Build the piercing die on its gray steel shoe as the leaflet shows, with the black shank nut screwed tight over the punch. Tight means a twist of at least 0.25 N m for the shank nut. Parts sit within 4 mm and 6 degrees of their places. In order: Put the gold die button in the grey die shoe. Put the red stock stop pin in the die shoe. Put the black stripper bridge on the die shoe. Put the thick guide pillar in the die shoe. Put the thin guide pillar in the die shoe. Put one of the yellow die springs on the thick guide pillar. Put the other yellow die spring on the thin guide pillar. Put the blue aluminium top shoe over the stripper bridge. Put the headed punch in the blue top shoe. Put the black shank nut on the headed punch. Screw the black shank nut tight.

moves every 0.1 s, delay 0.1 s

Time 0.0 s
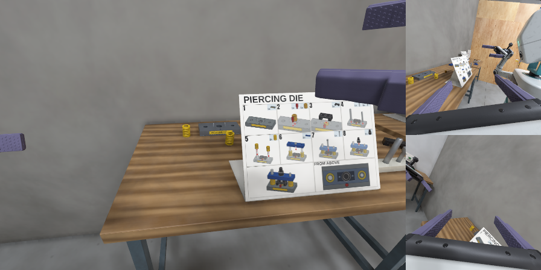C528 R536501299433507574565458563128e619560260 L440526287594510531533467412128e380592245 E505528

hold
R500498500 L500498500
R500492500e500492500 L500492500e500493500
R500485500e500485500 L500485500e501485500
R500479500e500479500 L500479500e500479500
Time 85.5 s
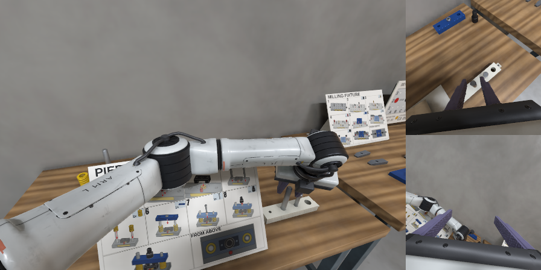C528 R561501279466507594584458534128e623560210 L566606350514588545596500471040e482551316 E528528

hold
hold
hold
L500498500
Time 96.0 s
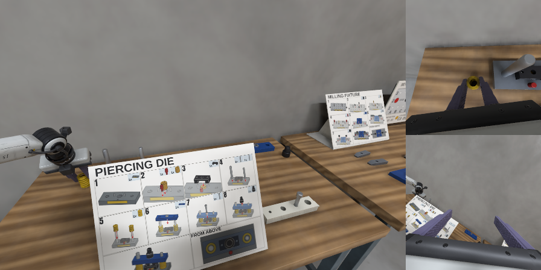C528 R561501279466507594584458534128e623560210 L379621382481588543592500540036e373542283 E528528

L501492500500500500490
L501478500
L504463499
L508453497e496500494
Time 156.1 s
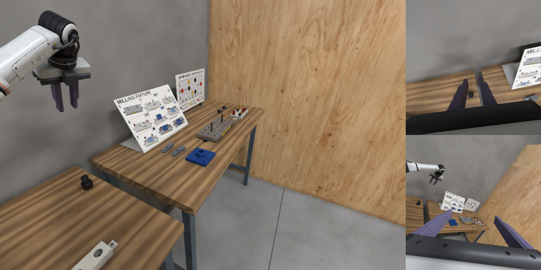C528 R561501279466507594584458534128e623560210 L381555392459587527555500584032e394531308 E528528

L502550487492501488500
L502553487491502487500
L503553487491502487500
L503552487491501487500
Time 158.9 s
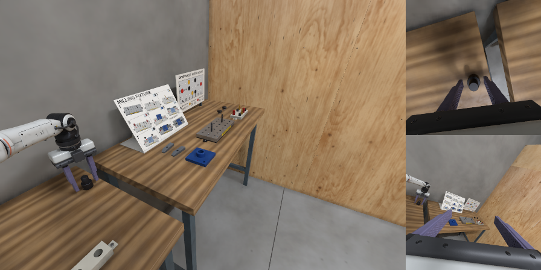C528 R561501279466507594584458534128e623560210 L383627378500600500559500581062e389549305 E528528

L500502500
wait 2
L500500500500500500460
L500500500500500500460
L500500500500500500460
hold
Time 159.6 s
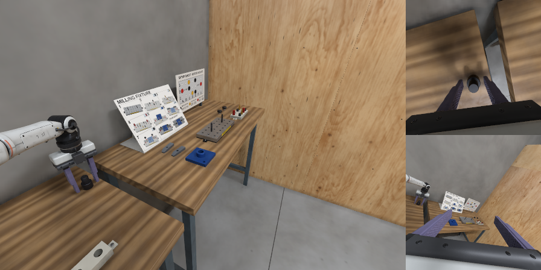C528 R561501279466507594584458534128e623560210 L383628378500600500559500581062e389549304 E528528

L500500500500500500460
L500500500500500500463
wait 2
L500494500
L500483500
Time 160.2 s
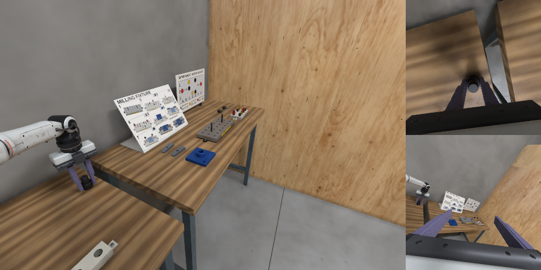C528 R561501279466507594584458534128e623560210 L383627378500600500559500581037e389549304 E528528

L501471500
L503464499
L507460499e497487498
L512458498
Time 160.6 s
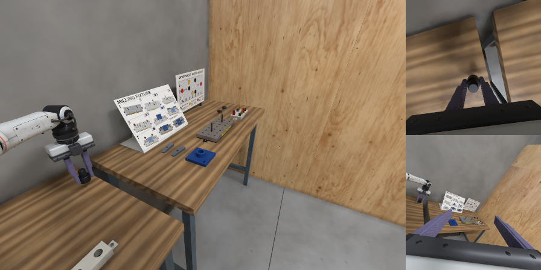C528 R561501279466507594584458534128e623560210 L384615378500600500559500581037e387545303 E528528

L516457497
L517456497
L518455498
L518456497
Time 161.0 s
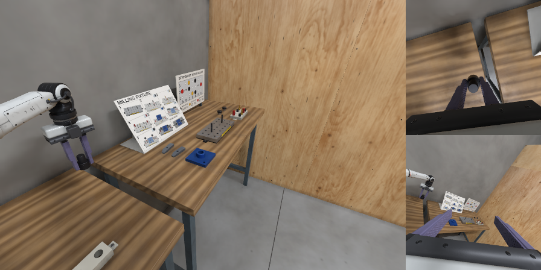C528 R561502279466507594584458534128e623561210 L392594377500600500559500581037e388541303 E528528

L518456497
L518456497
L516461498
L512471498
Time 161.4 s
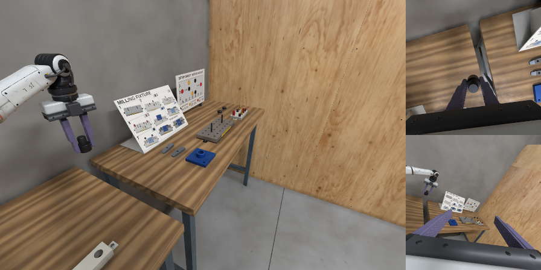C528 R561502279466507594584458534128e623561210 L399576376500600500559500581037e392536307 E528528

L507482499
L503492500
hold
hold
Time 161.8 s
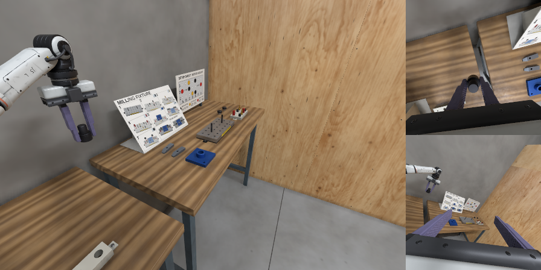C528 R561502279466507594584458534128e623561210 L401571376500600500559500581037e393535308 E528528

B499500499
B491500489
L500499499 B478501472
R500499496 L501497498 B466501455
B459502447
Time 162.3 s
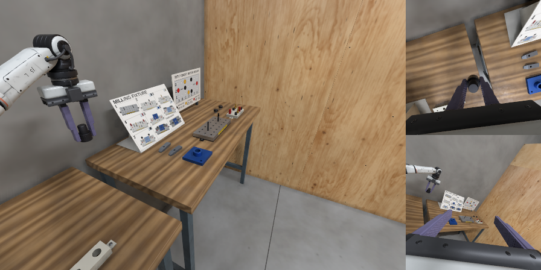C529 R561502279466507594584458534128e622561204 L401572375500600499559500581037e394535307 E528528

L501498499 B459502447
B466501456
B479501472
B492501492
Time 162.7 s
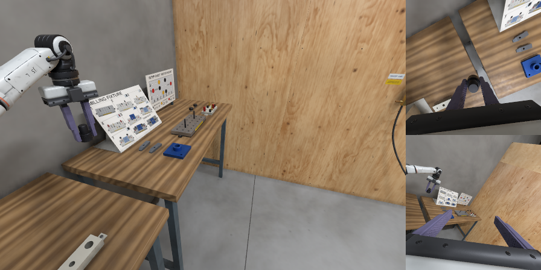C528 R561502279466507594584458533128e623561209 L401571376500600500559500581037e394535309 E528528

R500501504 L499501502 B496500509
B490499523
L498498497 B481499534
R498498496 L497497496 B473499544
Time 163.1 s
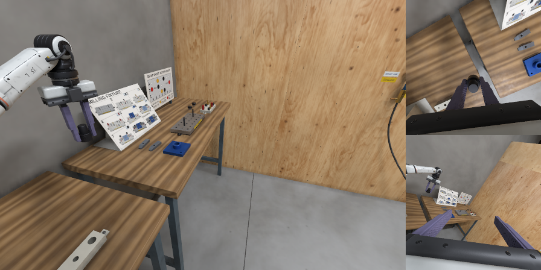C529 R561502279466507594584458534128e622561210 L401572376499600499559501581037e391535304 E528528

B467499554
B462498562
R499500500 L499499498 B458497568
B455497573
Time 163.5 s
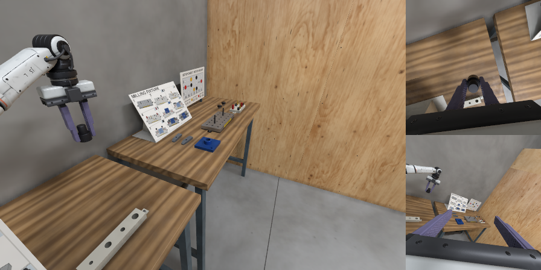C528 R561502279466507594584458534128e622561211 L400572375500600500559500581037e389535302 E528528

B454497576
B454497576
B456497575
B458497571
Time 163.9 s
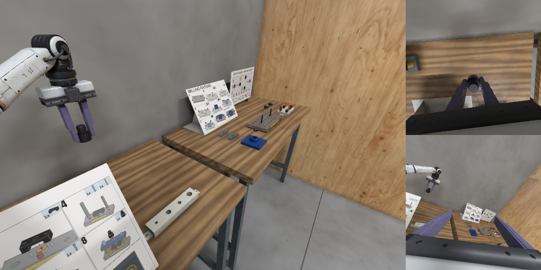C528 R561502280466507594584458534128e623561210 L400571375500600500559500581037e393535307 E528528

B461497565
B465498558
B471499549
L502499501 B477499538
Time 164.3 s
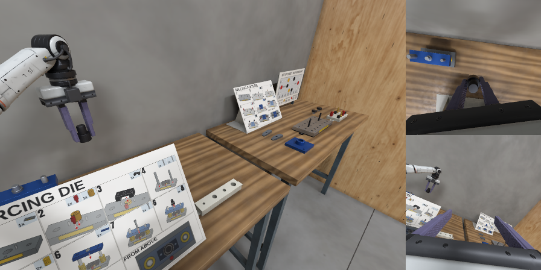C528 R561502280466507594584458534128e623561210 L400571375500600500559500581037e393535307 E528528

R502501500 B484499527
L503499501 B491500515
R502500500
L502500502
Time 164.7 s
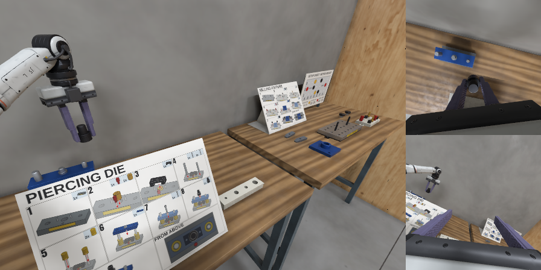C528 R561502279466507594584458533128e623561210 L401571376500600500559500581037e393535308 E528528

L501500501
hold
R500500499
hold
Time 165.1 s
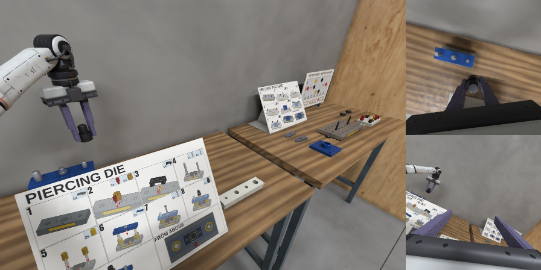C528 R561502279466507594584458534128e623561210 L401571376500600500559500581037e393535308 E528528

hold
L487506498
L473514495500499500500
L463522493
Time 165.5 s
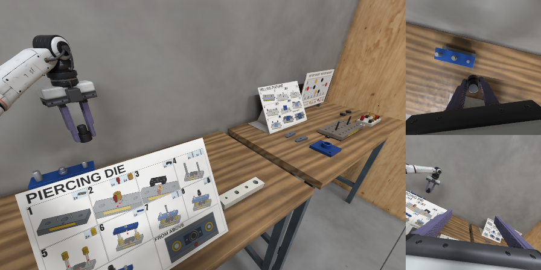C528 R561502279466507594584458534128e623561210 L395574375500600500558500581037e391536306 E528528

L459527493500499500500
L458530493
L462532494500499500500
L472529496
